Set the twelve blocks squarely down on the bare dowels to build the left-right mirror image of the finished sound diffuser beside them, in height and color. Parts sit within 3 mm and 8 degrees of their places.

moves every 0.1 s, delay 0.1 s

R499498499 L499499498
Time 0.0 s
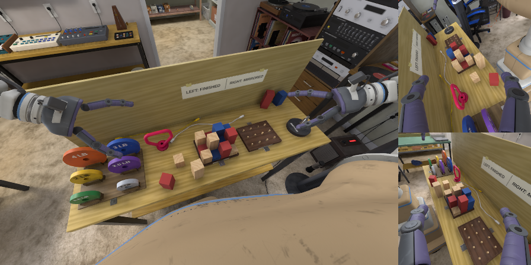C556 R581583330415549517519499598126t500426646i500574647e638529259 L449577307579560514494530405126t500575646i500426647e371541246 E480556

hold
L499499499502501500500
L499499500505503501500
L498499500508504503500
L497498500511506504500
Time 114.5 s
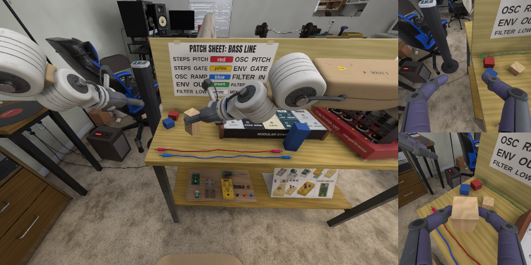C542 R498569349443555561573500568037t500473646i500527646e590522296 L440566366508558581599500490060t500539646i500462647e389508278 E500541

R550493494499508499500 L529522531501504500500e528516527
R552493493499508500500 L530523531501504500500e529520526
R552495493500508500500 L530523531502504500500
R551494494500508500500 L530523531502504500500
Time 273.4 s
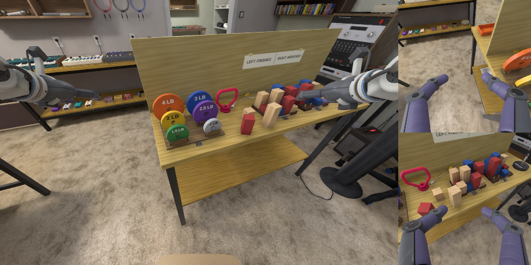C542 R589551346513559580599500483060t500461646i500538647e617499258 L413551346486559579598500518060t500539646i500463647e376500264 E500541

B508573456
B507571457
B507571457
B507571458
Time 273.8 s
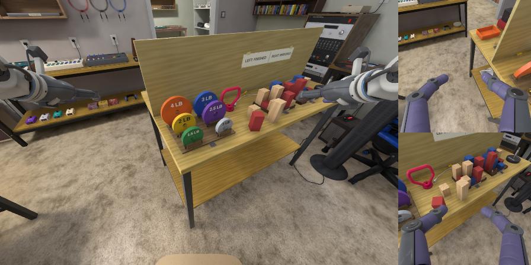C542 R589551346514559580599500483060t500461646i500538647e618499258 L413551346486559579598500517060t500539646i500463647e377500264 E500541

B507569459
B506567460
B506563462
B506560463
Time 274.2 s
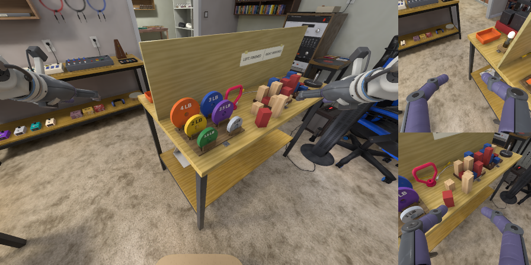C542 R589551346514559580599500483060t500461646i500538647e621499260 L413551346486559579598500518060t500539646i500463647e380500262 E500541

B505559464
B505557466
B505556467
B504552469
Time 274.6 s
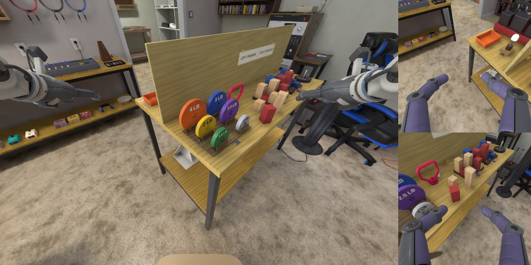C542 R589551346513559580599500483060t500461646i500538647e621498260 L413551346486559579598500518060t500539646i500463647e379500262 E500541

B504549471
B504545473
B504543474
B503540476
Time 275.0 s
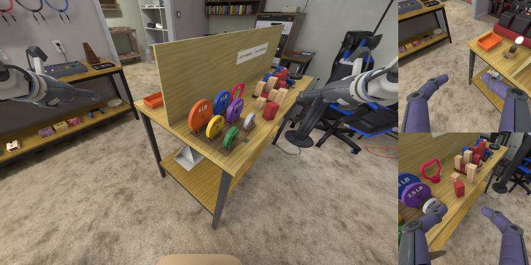C542 R589551346514559580599500483060t500461646i500538647e619498259 L413551346486559579598500517060t500539646i500463647e378500263 E500541

B502536478
B502533480
B503530482
B502527484
